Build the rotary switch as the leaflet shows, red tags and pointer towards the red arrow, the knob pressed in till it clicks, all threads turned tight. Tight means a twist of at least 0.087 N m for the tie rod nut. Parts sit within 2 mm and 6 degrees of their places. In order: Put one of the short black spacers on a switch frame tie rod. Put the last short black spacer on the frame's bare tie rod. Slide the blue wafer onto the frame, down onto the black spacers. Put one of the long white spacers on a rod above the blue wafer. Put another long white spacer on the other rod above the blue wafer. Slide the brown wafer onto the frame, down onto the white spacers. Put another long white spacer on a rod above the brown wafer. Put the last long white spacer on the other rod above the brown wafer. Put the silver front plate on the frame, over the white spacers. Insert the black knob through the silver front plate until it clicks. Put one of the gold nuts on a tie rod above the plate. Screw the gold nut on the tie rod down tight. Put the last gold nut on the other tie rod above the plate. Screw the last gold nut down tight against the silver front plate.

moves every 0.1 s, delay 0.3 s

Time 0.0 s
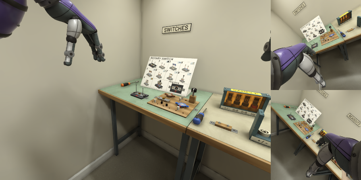C520 R547502286500600500545500589096t515488623i521606624m504606625r487607622e593492234 L464507337500600500455500411096t515512623i521394624m504394625r487393622e406514300 E527520

hold
R500497500 L500497500
R499491499e499492499 L500491499e507499507
R499483498e498484497 L499483499e511495511
R499476499e497479497 L500476499e513489511
R500475500e497479498 L500475499500500500500e509483505
R500476500e497479499 L500476500e504479501
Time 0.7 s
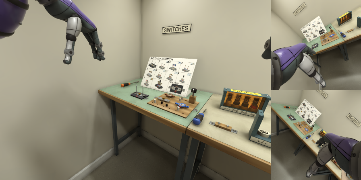C520 R547501286500600500545500589096t515488623i521606624m504606625r487607622e593493234 L465506337500600500455500411096t515512623i521394624m504394625r487393622e407516301 E527520

R500477500501500500500e498479498 L500477500e501478498
R500478500e498480498 L500478500e501479498
R501478500e498480498 L500478500e501479498
R500480500e498481499 L500480501e501480498
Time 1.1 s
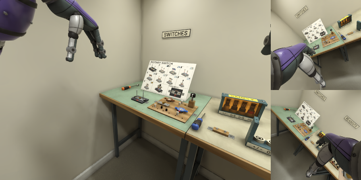C520 R548499288500600500545500589096t515488623i521606624m504606625r487607622e592493235 L465505339500600500455500411096t515512623i521394624m504394625r487393622e412518306 E527520

R500481501e498481499 L500481501e500481499
R500484501e500482499 L501484501e499482498
R501491502499500500500e501488500 L501491501e497488498
L501498501
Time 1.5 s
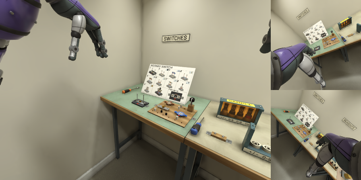C520 R548499290500600501545499589096t515488623i521606624m504606625r487607622e592493236 L466505341500600500455500411096t515512623i521394624m504394625r487393622e413517307 E527520

R501501501 L500501501
hold
hold
hold
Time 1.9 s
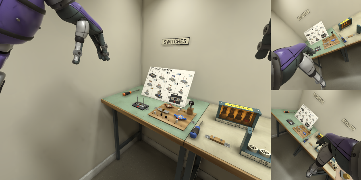C520 R549501291500600500545500590096t515488623i521606624m504606625r487607622e593494237 L467507342500600500455500411096t515512623i521394624m504394625r487393622e413518307 E527520

B502501499
B508504497
B517508493
B527513488
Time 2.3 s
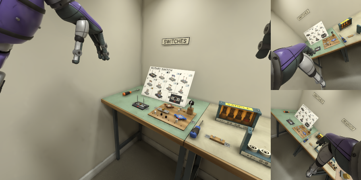C520 R549501291500600500545500589096t515488623i521606624m504606625r487607622e593494237 L467507342500600500455500411096t515512623i521394624m504394625r487393622e413518308 E527520

B537517484
B544521482
B551524479
B556526476
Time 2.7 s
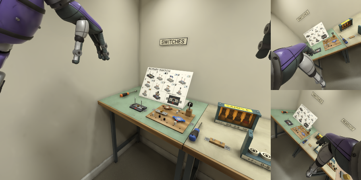C520 R549501291500600500545500589096t515488623i521606624m504606625r487607622e593494236 L467507342500600500455500411096t515512623i521394624m504394625r487393622e413518306 E527520

B560528474
B563529474
B565530473
B564529473
